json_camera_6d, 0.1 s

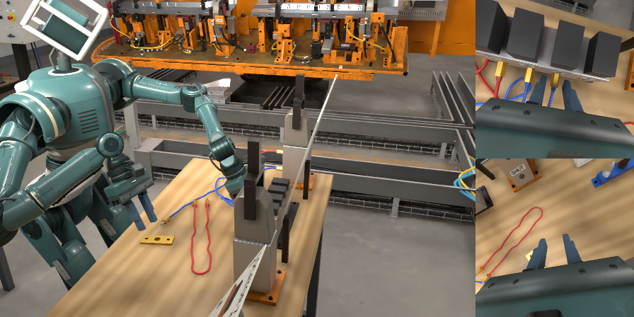R -226 156 1069, 39 90 17, -52 37 -77, 32. L 54 149 1282, 47 85 25, -30 41 -86, 32. Base. Camera 739, -2 -90 -43
{"right": {"position": [-0.226, 0.156, 1.069], "rotation": [0.757, -0.214, -0.617, -0.521, 0.373, -0.768], "gripper": 0.032}, "left": {"position": [0.054, 0.149, 1.282], "rotation": [0.832, -0.330, -0.446, -0.297, 0.414, -0.861], "gripper": 0.032}, "base": [0.000, 0.000, 0.000]}

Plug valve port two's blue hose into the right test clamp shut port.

{"right": {"position": [-0.219, 0.141, 1.117], "rotation": [0.616, -0.136, -0.776, -0.718, 0.309, -0.624], "gripper": 0.032}, "left": {"position": [0.045, 0.128, 1.285], "rotation": [0.832, -0.331, -0.446, -0.297, 0.413, -0.861], "gripper": 0.032}, "base": [0.000, 0.000, 0.000]}
